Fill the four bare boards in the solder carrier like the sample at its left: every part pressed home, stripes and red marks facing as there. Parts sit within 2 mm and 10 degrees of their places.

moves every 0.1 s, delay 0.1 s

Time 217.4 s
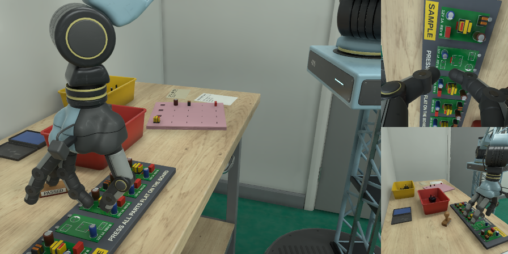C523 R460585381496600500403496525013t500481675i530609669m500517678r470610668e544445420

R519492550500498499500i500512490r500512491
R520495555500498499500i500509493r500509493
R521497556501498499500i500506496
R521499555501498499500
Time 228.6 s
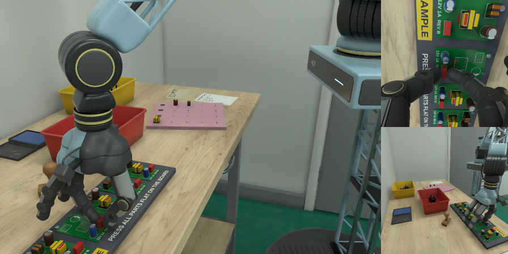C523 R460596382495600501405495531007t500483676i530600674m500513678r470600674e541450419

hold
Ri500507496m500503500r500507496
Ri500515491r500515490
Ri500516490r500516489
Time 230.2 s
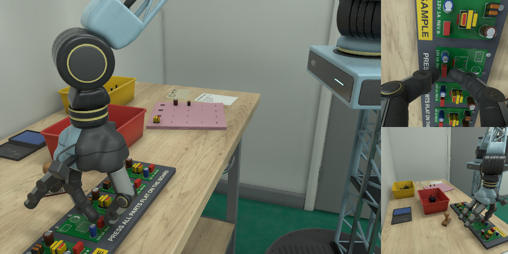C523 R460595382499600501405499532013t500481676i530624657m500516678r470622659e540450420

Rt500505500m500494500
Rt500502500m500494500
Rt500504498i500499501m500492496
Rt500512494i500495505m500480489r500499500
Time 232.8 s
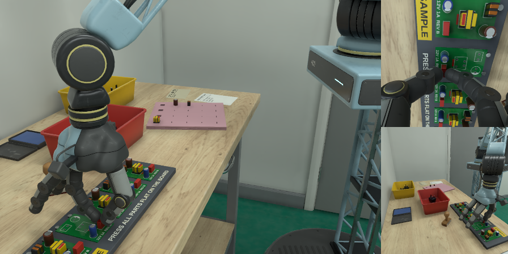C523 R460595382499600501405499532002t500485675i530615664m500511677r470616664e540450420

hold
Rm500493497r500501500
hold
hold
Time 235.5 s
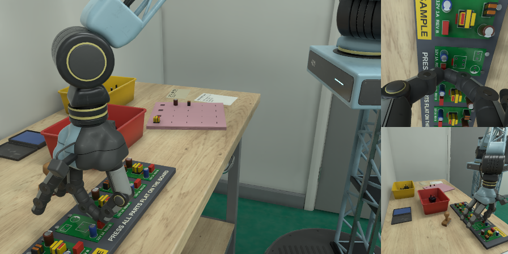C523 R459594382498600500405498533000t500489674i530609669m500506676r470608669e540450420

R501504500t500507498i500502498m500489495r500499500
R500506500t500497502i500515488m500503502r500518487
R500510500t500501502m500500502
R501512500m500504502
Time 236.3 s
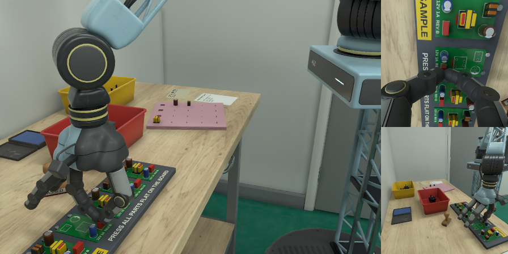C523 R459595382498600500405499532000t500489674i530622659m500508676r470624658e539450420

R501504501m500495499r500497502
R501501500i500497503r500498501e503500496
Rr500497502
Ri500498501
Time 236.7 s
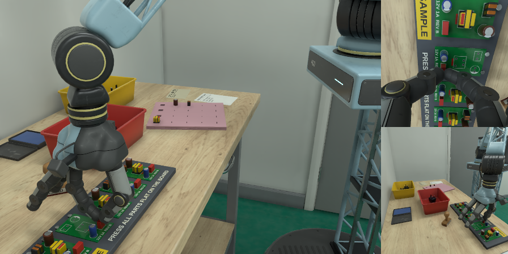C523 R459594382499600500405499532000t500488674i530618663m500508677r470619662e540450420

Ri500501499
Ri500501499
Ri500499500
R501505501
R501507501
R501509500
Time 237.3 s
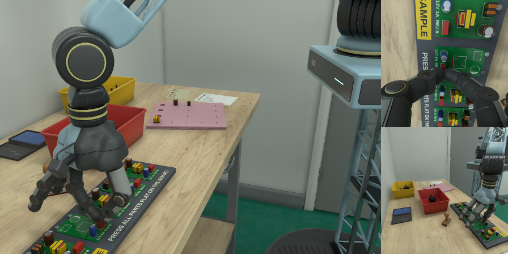C523 R459594382498600500405498532000t500488674i530615664m500508677r470616663e540450420

R501510500
hold
R501505501
R501497501
R501494500
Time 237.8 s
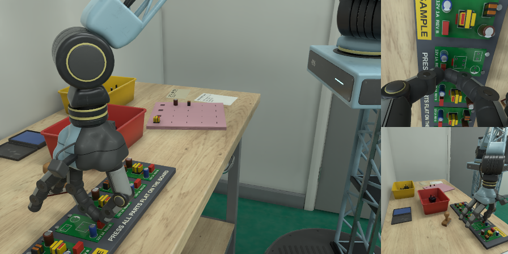C523 R459594382499600500405499532000t500488674i530615664m500508677r470616663e540450420

R501495500i500501500
Rt500503499m500494497r500499501
Rt500504499i500499501m500493497r500498502
Rt500505499i500497502m500492497r500498502
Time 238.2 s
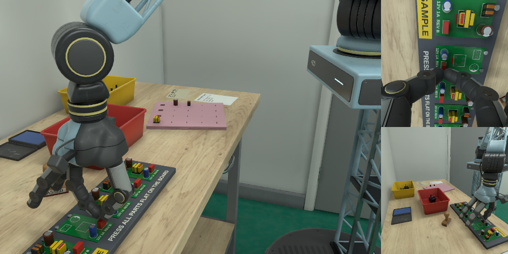C523 R460593382499600501405499532000t500488675i530617663m500507677r470616664e541449420

Rt500505498i500496503m500491496r500497502
Rt500506497m500489495
R501502500t500507497i500497502m500488494r500497502
Rt500505498i500492505m500491496r500492505
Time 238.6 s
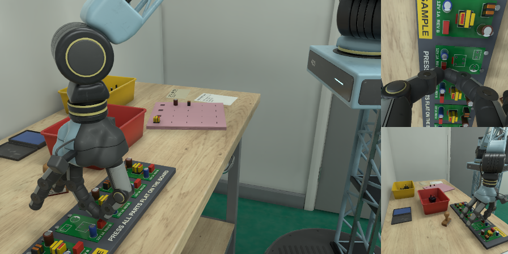C523 R460593382499600501405499532000t500489674i530613666m500507677r470613666e541449420

Rt500499500i500492505m500499499r500492505
hold
Ri500499500r500499500
Ri500502499m500498500r500502499
Rt500498500i500507496m500502500r500507496
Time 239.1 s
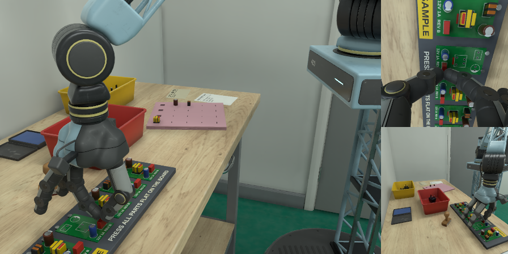C523 R460593382499600501405499532000t500487675i530605671m500508677r470605671e541449420

Rt500492501i500513492m500509501r500513492
Rt500489501i500515488m500514501r500515489
Ri500511491r500512491
Ri500505496
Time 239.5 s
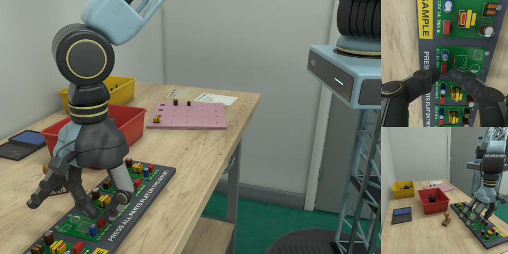C523 R460593382499600501405499532016t500479676i530619662m500518678r470620661e541449420

Ri500503497
Ri500504496
hold
hold
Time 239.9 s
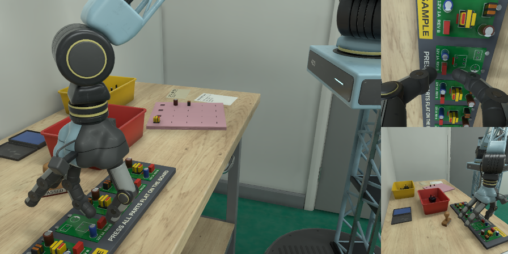C523 R460593382499600501405499532023t500476676i530623658m500522678r470624657e541449420

R500499500
R500496500
R500492501
R501482505
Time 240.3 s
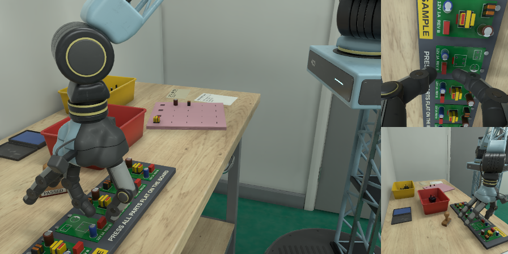C523 R460592382499600500405499532023t500476676i530625657m500522678r470624657e541449420

R502474511
R504473521500499500500
R506479532500498500500
R506483543500498500500
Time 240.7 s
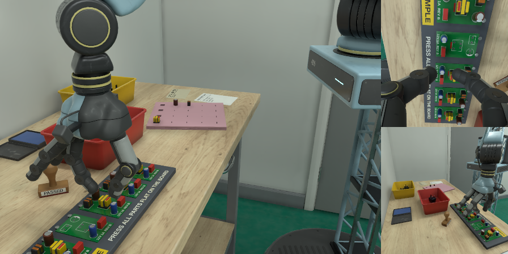C523 R461582388498600500405498532023t500476676i530625657m500522678r470624657e544441424

R508486551500497500500
R509488556500497500500
R510491558501497500500
R509494558501497500500
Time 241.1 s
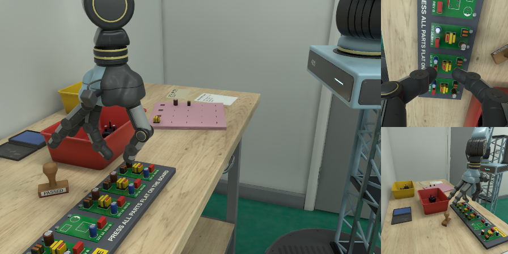C523 R464576411497600500404498528023t500476676i530625657m500522678r470624657e547430437

R509497558501497500500
R509498559501498500500
R510499559500498500500
R510500558500497500500
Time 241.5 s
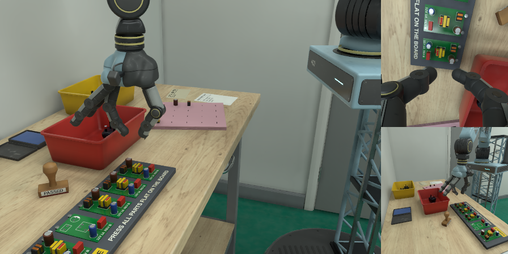C523 R468575437497600500403497524023t500476676i530625657m500522678r470624657e549422450

R509500558501497500500
R509500558501497500500
R510500558500497500500e502493527
R509500559500497500500e502494527
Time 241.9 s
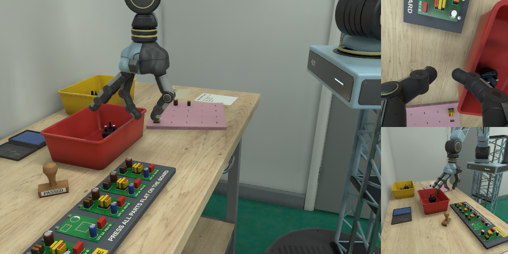C523 R473575462496600500402496519023t500476676i530625657m500522678r470624657e549417464

R509499558501497500500e502494529
R509499558501497500500e501494530
R510500558500498500500
R510501558500498500500
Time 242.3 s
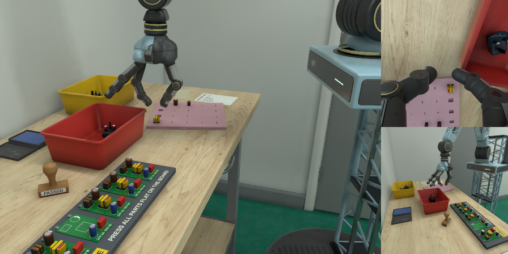C523 R477575488496600500401496514023t500476676i530625657m500522678r470624657e550414477

R509500558501497500500
R509500558501497500500
R509501558500498500500
R509505558500498500500
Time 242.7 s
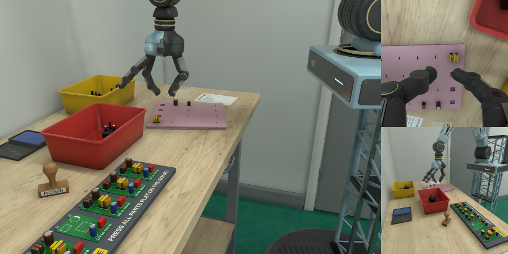C523 R481575513496600500401496510023t500476676i530625657m500522678r470624657e550413491

R509510558500497501500
R509517556501497501500
R509522553501497500500
R507525545500498500500
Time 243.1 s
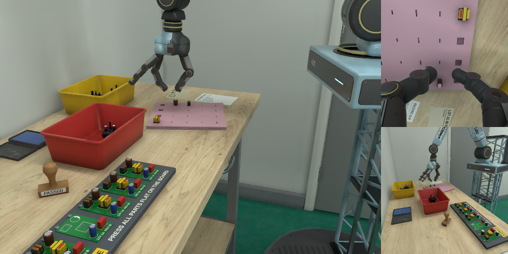C523 R485581538495600500400495506023t500476676i530625657m500522678r470624657e549416507

R505524536500499501500
R504519524
R502513514501499500500
R501507506
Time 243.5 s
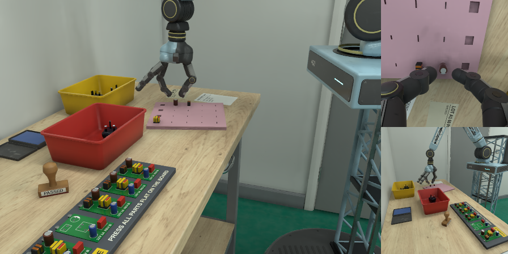C523 R487590552495600500400495504023t500476676i530625657m500522678r470624657e544422520

hold
hold
hold
R500504500
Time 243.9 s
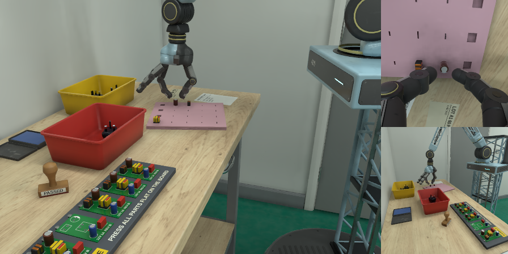C523 R487591553495600500400495503023t500476676i530625657m500522678r470624657e543424521

R500508501
R499510501
R499509500
R500506500
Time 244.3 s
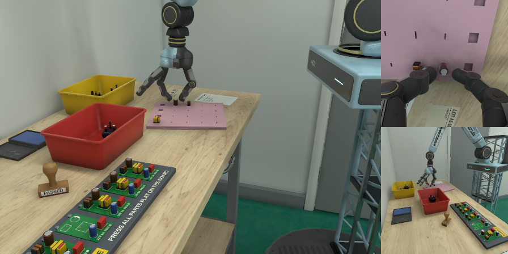C523 R487595554495600500400495503023t500476676i530625657m500522678r470624657e541425522

R501503500
hold
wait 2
R500501500t500503500m500496500
Rt500505500m500494500
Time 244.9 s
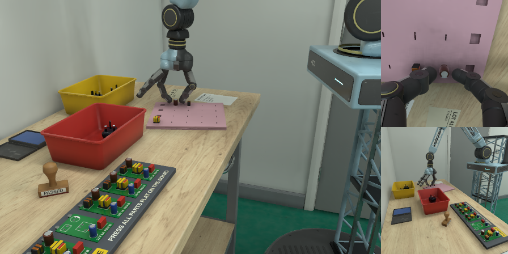C523 R487596554495600500400495503023t500476676i530625657m500522678r470624657e540426523

hold
R500500500t500505500m500494500
Rt500505500m500494500
Rt500502499i500499501m500496498
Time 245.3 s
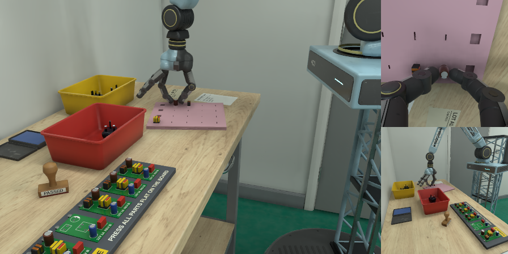C523 R487596554495600500400495503013t500480676i530625657m500517679r470624657e540427523

R500499500t500504498i500494505m500492496r500494505
R500496500i500493506r500493506
R500489500t500506498i500492506m500492497r500492506
R500485500i500492506r500492506
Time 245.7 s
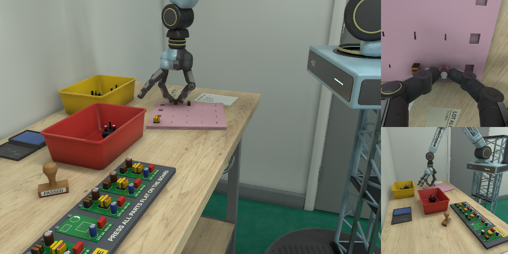C523 R487595554495600500400495503012t500481676i530619661m500515678r470619662e540426523

R500489500i500492506r500492506
Ri500492505r500492505
R500500500i500492505r500492505
Ri500492505r500492505
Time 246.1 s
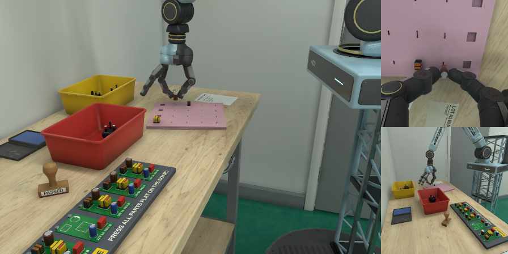C523 R487592554495600500400495503011t500481676i530609668m500516678r470609669e543424521

R500497499i500493504r500493504
R499484496
R498470490
R496469481500501500500
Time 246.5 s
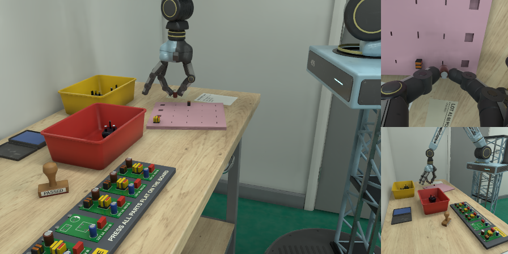C523 R487587552495600500400495503011t500481676i530602673m500516678r470601673e544422520

R493476472500502500500
R490482462500502500500
R489485454500502500500
R488488449500502499500
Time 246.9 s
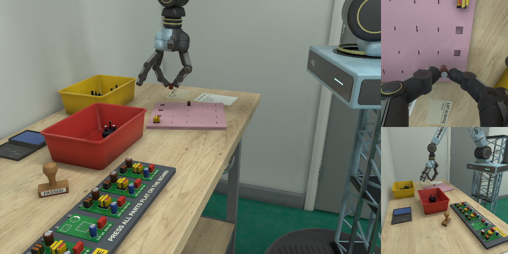C523 R483577539494600500400494506011t500481676i530601673m500516678r470601673e550415510

R487491448500503499500
R487493448500503500500e500498467
R488496447499503500500e499500468
R487499447e497502471
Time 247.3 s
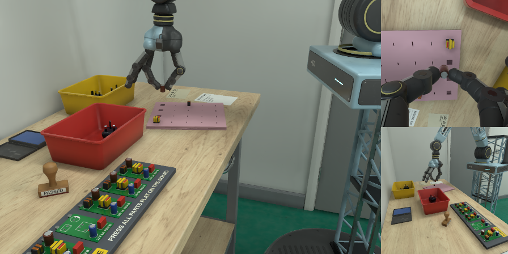C523 R478573516495600501401495510011t500481676i530601673m500516678r470601673e551413495

R487500447500502500500e496503472
R487500448500503500500
R487499448500503500500
R487500448500502500500
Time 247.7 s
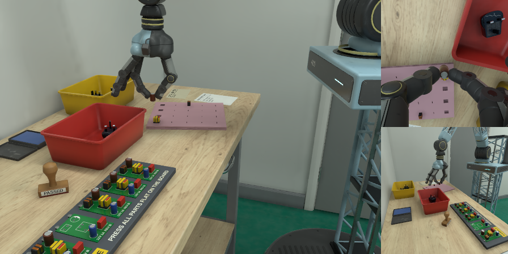C523 R472573492495600501401495514011t500481676i530601673m500516678r470601673e549414482

R487500447499502500500
R487500447499503500500
R487500448500503500500
R487500448500502500500
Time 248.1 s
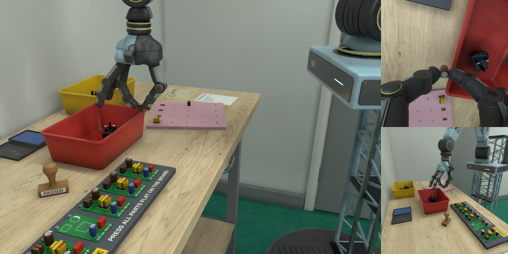C523 R466573469496600501402496518011t500481676i530601673m500516678r470601673e548417470

R487500447499502501500
R487500448499503501500
R487500448500503500500
R487500447500502500500
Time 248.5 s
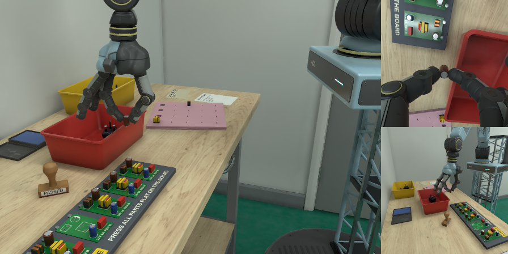C523 R461573446495600501403495522011t500481676i530601673m500516678r470601673e546421458

R487500448500502500500
R487499448499503500500
R487501448499503501500
R487505448500503501500
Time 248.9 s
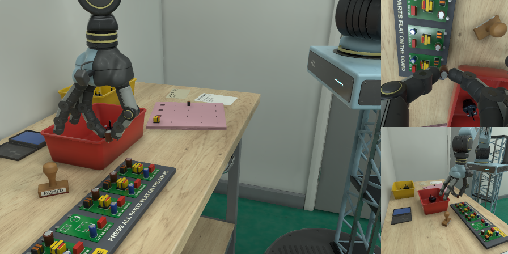C523 R455573423496600501404496526011t500481676i530601673m500516678r470601673e544428446

R487509448500502500500
R487516449499502500500
R488521452499503501500e491531469
R490523459e492530471
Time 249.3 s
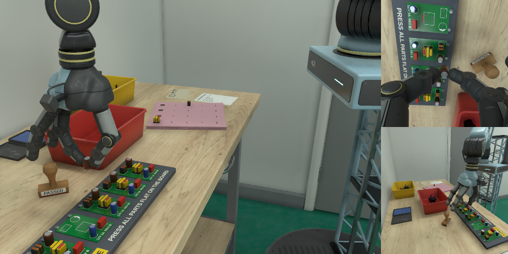C523 R449578400496600502405496530011t500481676i530601673m500516678r470601673e540438434

R492522467500501501500e491527479
R494517479
R497512488499501500500
R499505494
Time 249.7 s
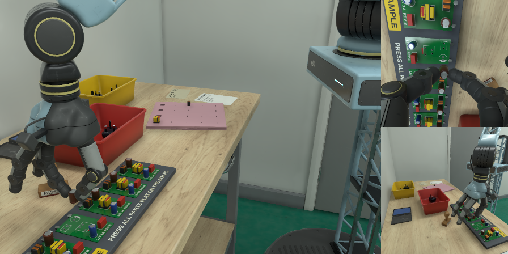C523 R446587388496600502405495532011t500481676i530601673m500516678r470601673e537450424

hold
hold
hold
R500507501499500500500
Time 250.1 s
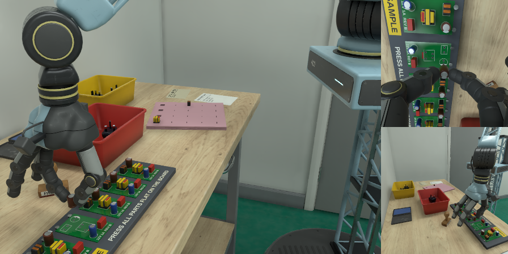C523 R446587387496600502405496532011t500481676i530601673m500516678r470601673e536451423

R500513501
R500514501
R500511500
R500508501
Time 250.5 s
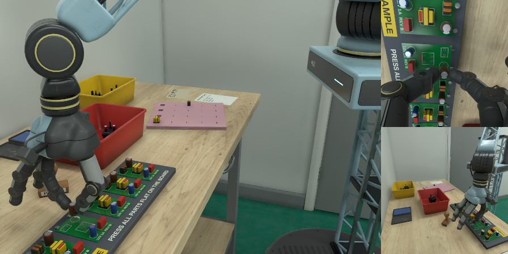C523 R446592387496600501405496532011t500481676i530601673m500516678r470601673e535453423

R500506501
R500504500
hold
hold
